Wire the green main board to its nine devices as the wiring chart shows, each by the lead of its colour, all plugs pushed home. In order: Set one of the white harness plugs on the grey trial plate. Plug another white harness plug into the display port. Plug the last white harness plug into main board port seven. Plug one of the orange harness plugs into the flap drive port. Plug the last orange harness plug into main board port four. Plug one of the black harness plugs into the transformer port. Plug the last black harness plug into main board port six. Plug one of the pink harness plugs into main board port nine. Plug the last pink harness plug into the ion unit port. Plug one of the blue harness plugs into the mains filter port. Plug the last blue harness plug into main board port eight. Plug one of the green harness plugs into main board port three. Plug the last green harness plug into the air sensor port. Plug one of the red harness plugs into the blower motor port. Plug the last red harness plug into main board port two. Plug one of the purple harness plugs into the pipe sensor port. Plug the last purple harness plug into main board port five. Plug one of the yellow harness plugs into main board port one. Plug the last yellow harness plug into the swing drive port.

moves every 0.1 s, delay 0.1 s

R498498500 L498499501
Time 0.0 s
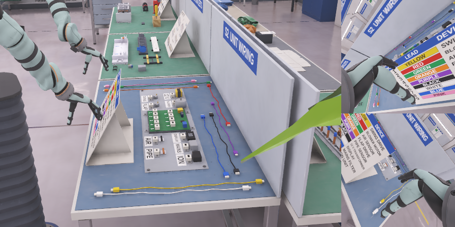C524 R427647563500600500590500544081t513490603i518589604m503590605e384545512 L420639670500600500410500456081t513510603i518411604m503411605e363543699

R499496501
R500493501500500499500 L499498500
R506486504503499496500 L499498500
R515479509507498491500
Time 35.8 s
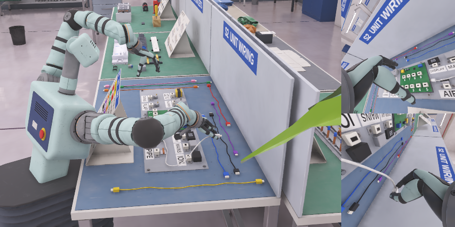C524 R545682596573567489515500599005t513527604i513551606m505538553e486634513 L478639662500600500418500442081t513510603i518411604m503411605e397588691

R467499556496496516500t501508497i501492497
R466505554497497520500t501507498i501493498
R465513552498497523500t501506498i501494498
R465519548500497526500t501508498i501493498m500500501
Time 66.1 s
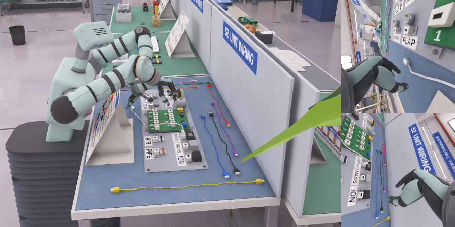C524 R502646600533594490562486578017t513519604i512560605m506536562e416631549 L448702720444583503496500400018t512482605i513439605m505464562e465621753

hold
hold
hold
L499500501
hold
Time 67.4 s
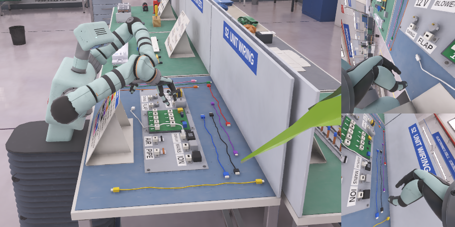C524 R502646600533594490562486578017t513519604i512560605m506536562e416631549 L454678715459588476532489406012t513477604i513442605m505463561e454611765

L502468498496490489500m500500501e480486510
L501482498498496494500
L500494500500499498500
hold
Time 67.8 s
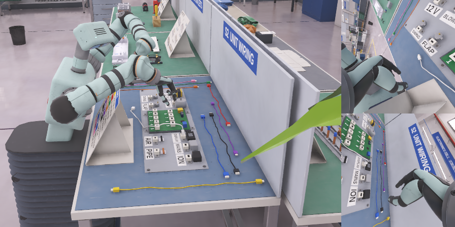C524 R502646600533594490562486578017t513519604i512560605m506536562e416631549 L455667714474591467541480411016t513481604i513441606m505464562e445605770

L499499501
B500500499
B499503489
B497509473
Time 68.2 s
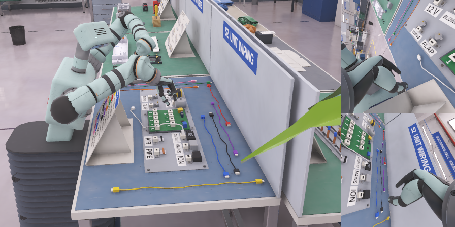C524 R502646600533594490562486578017t513519604i512560605m506536562e416631549 L455667714474591467541480411016t513481604i513441606m505464562e445605770

B496514456
B495517445
B495518441
B495516445
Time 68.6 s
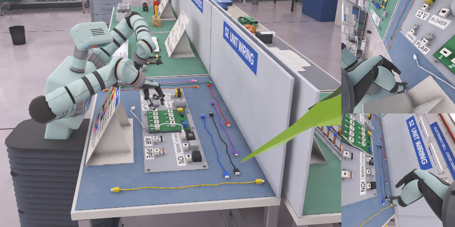C524 R488646589532594485572486568017t513519604i512560605m506536562e398631550 L457667708470591471528480406016t513481604i513441606m505464562e454604766

B496513456
B497508473
hold
hold
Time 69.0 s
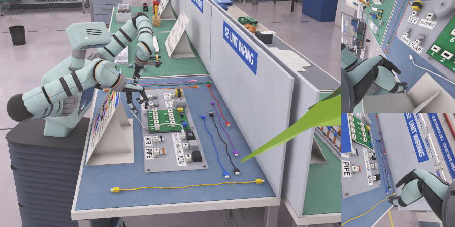C524 R475646581530594482579486559017t513519604i512560605m506536562e379631553 L459667703467591475517480404016t513481604i513441606m505464562e463605760

hold
hold
hold
L499498501506496499500
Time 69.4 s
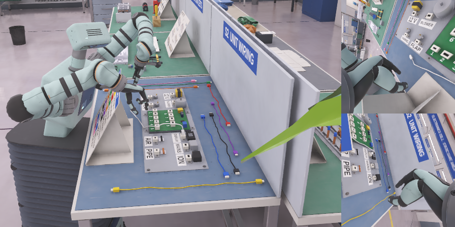C524 R476646581530594482579486559017t513519604i512560605m506536562e379631553 L459667703467591475517480404016t513481604i513441606m505464562e463605760

L500498500512491499500
L499499501518485499500
L497501504521479499500
L494505509520476501500
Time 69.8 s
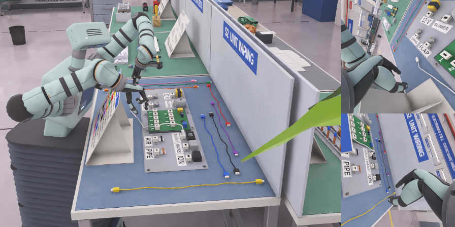C524 R476646581530594482579486559017t513519604i512560605m506536562e379631553 L459667704471595489534500406016t513481604i513441606m505464562e464603754

L491510515517474502500
L488516520516474499500e506510508
L486522523517475496500e505510509
L486525521520479492500e505507502
